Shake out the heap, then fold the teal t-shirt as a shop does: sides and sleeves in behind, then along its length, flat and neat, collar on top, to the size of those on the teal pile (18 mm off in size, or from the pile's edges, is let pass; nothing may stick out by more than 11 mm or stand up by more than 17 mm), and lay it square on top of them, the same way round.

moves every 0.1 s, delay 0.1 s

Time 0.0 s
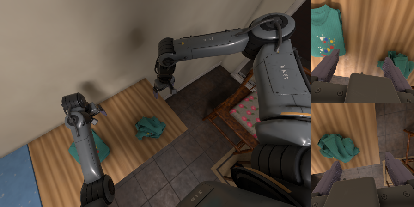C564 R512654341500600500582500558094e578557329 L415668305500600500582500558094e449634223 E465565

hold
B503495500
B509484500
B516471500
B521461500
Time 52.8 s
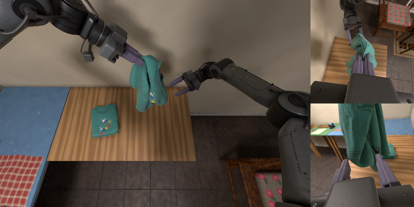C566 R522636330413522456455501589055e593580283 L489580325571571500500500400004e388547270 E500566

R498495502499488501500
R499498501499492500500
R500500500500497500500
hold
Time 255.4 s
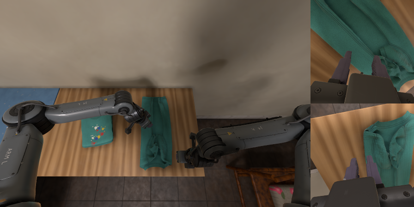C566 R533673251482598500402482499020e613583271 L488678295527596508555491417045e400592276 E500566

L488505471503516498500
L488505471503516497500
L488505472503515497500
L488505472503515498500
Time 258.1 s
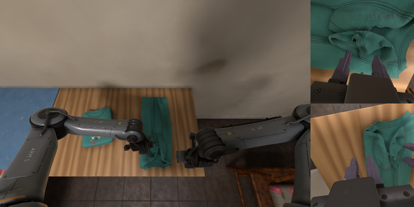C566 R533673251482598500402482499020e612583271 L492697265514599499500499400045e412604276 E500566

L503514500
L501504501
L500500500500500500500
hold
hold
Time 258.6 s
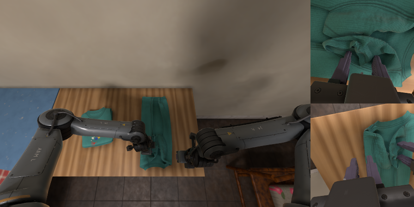C566 R533673251482598500402482499020e613583271 L492700264514599499500499400045e414605276 E500566

hold
L500500501500500500490
L500500500500500500490
L500500500500500500490
hold
L500500500500500500490
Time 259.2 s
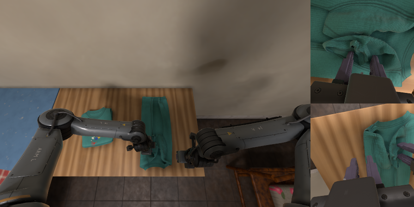C566 R533673251482598500402482499020e613583271 L492700265514599499500499400035e414605276 E500566

L500500500500500500490
L500500500500500500490
hold
hold
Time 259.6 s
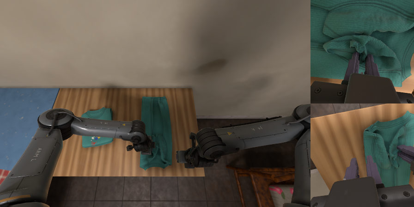C566 R533673251482598500402482499020e613583271 L492700265514599499500499400017e414605276 E500566

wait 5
L500500500500500500491
L500500500500500500491
L500500500500500500491
hold
hold
hold
L500500500500500500495
hold
hold
hold
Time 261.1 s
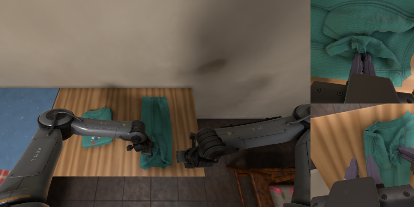C566 R533673251482598500402482499020e613583271 L492700265514599499500499400007e414605276 E500566

hold
hold
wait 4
L499492499500500498500
L497484499500500496500
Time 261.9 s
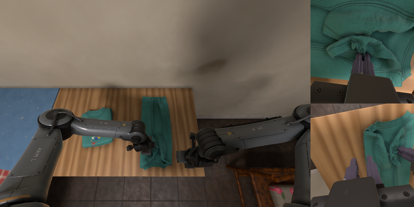C566 R533673251482598500402482499020e613583271 L492700264515599499500499400003e412604276 E500566

L496482499501500496500
L497483499501500496500
L499489499
hold
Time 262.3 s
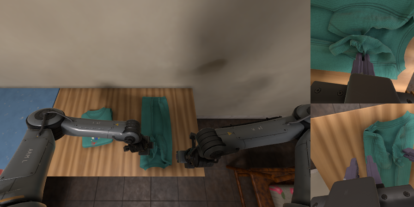C566 R533673251482598500402482499020e613583271 L491692264521598501500501400003e406601275 E500566

hold
hold
hold
hold
L495498500500500495500
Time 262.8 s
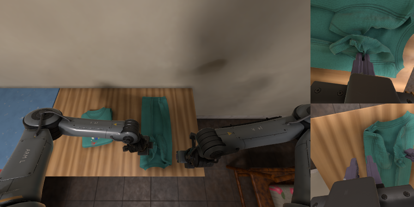C566 R533673251482598500402482499020e613583271 L491692264521598500500500400003e406601275 E500566

L490495501499500490500
L487494500499500488500
L489494501500499488500
L490494501500499488500
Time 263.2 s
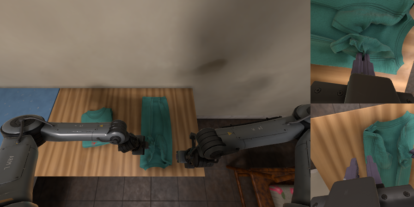C566 R533673251482598500402482499020e613583271 L486690264536593500501500400003e390600265 E500566

L489494501500500488500
L488493501500500489500
L489494500500500490500
L494496500500500493500
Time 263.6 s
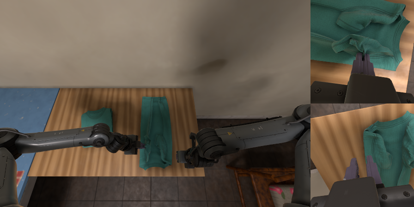C566 R533673251482598500402482499020e613583271 L481687264551586500500500400003e377597254 E500566

hold
L501500501
hold
hold
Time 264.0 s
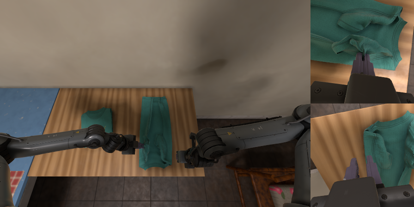C566 R533673251482598500402482499020e613583271 L481686265553585500500500400003e376597253 E500566

hold
hold
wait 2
R490505505501495500520
R481511509501491499500
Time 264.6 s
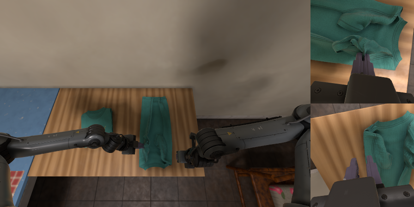C566 R531674251482598500402482496020e611584273 L481686265553585500500499400003e376597253 E500566

R477513511502490499500
R477512511502489499500
R478512511502489499500
R478512511502489499500
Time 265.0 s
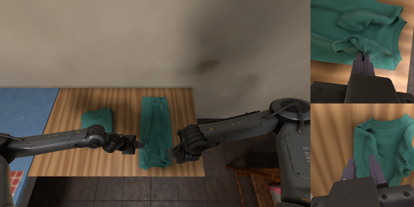C566 R521680256484599500403484479040e598587279 L481686265553585500500500400003e376597253 E500566

R478512511502489499500
R478512511502489499500
R478512511501489499500
R480511510501490500500
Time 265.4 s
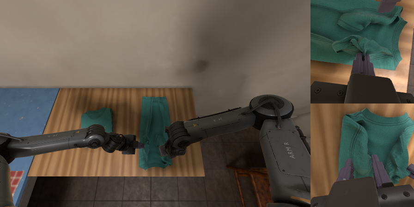C566 R511685261486599499408487462040e586591283 L481686265553585500500499400003e376597253 E500566

R488506506501494500500
hold
R500500500
hold
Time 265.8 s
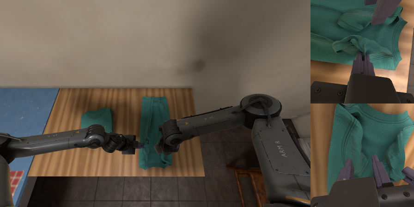C566 R508687263486599500410487457040e583591284 L481686265553585500500499400003e376597253 E500566

hold
hold
R500512501500500498500e492503501
R500523501500500496500
R499526500500500496500
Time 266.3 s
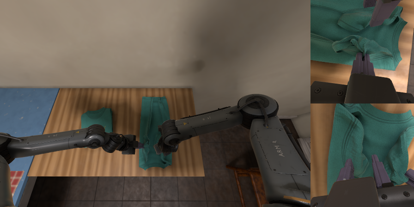C566 R508692263489599500410490457040e580593284 L481686265553585500500499400003e376597253 E500566

R499524500501501496500
R500515500
R500504501500500499500
R500500501
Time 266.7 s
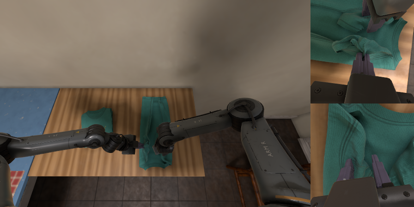C566 R507699263493600500409494458040e576597283 L481686265553585500500499400003e376597253 E500566

hold
hold
R501500500500500500476
hold
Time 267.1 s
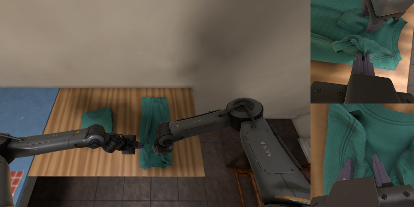C566 R507699263493600500410494458040e576597283 L481686265553585500500499400003e376597253 E500566

R500500500
hold
hold
hold
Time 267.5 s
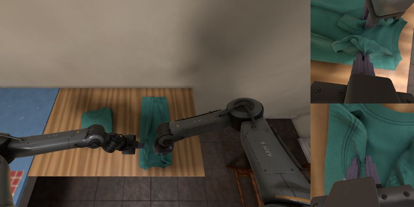C566 R507699263493600500410494458016e576597283 L481686265553585500500499400003e376597253 E500566

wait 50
R499500500
hold
hold
hold
R500500500500500500492
R500500500500500500492
R500500500500500500492
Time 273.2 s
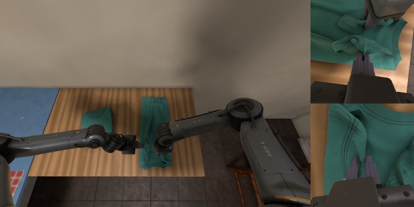C566 R507699263493600500410494458016e576597283 L481686265553585500500499400003e376597253 E500566

hold
R500500500500500500495
hold
hold
hold
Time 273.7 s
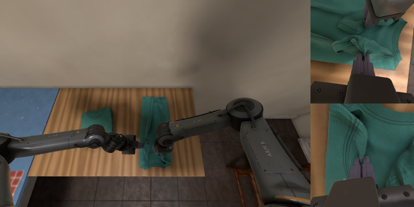C566 R507699263493600500410494458004e576597283 L481686265553585500500499400003e376597253 E500566

hold
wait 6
R501496500500501505500
R502493500500503509500
R504492500499504511500
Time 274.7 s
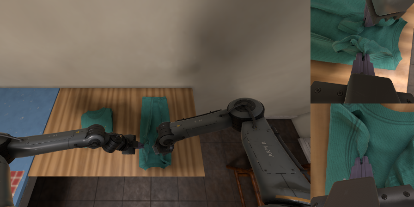C566 R507698263488599500409489459003e582597282 L481686265553585500500500400003e376597253 E500566

R502491499499504511500
R502491500499503511500
R502492500499503511500
R503493499499503513500
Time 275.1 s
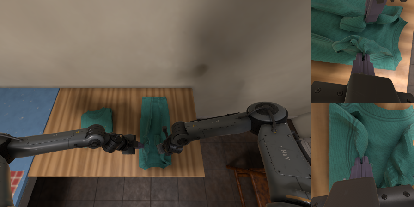C566 R508694263472596500410474464003e597596277 L481686265553585500500499400003e376597253 E500566

R504494499498503515500
R505495500498503516500
R504494500499502516500
R504494500499502515500
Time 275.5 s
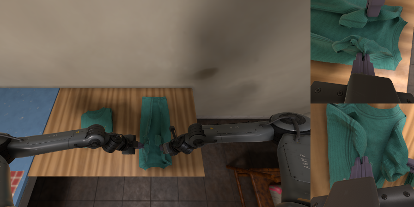C566 R510691263452588499417454469003e614597265 L481686265553585500500499400003e376597253 E500566

R504494500498503515500e526499476
R505493500498503516500e523499476
R505494500499502515500e519500478
R503496500500501509500
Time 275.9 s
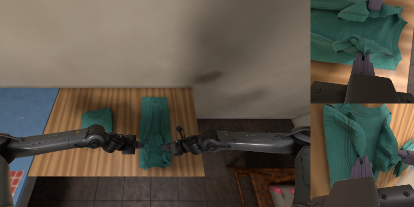C566 R512688263433574500429435473003e624596255 L481686265553585500500499400003e376597253 E500566

hold
hold
R500501500499500500500
hold
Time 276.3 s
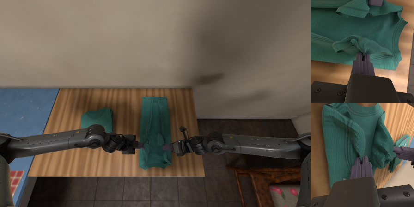C566 R513688263429571500432432473003e625597254 L481686265553585500500500400003e376597253 E500566

hold
hold
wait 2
R503502499500500502500
R506504499500500504500
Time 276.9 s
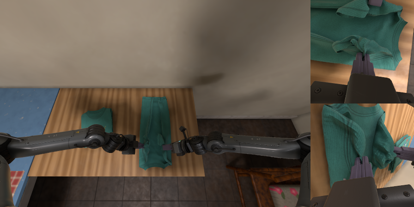C566 R513688263429570500432431474003e625597254 L481686265553585500500499400003e376597253 E500566

R508505499500500504500
R508505500500500504500
R507505500500501504500
R507505500500500504500
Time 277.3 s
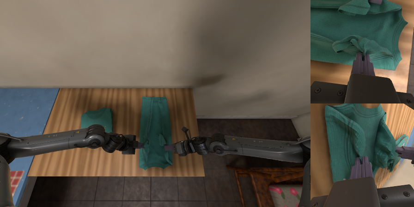C566 R516690263425566500436428474003e627597250 L481686265553585500500499400003e376597253 E500566

R509506500500500504500
R510506500500500504500
R510507500500500504500
R510507500500500504500
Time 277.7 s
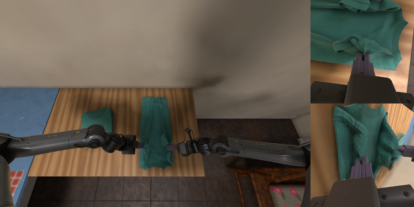C566 R520693263421561500441424474003e629598247 L481686265553585500500499400003e376597253 E500566

R510507500500500504500
R510506500500500504500
R506504500
R502501500
